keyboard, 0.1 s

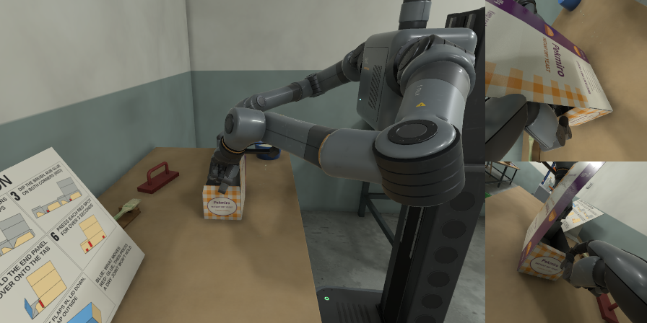R -54 366 939, -15 95 -27, -45 -31 -84, 0, tips 35 77 95, 30 110 120, 6 41 65, -13 37 59. L -63 355 681, -28 94 -19, 24 -12 -96, 0, tips 16 -42 107, 24 -53 109, 6 -45 63, -14 -42 56. Base. Camera 440, 0 37 93, 100 1 0

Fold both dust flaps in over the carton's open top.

R> f5 w1
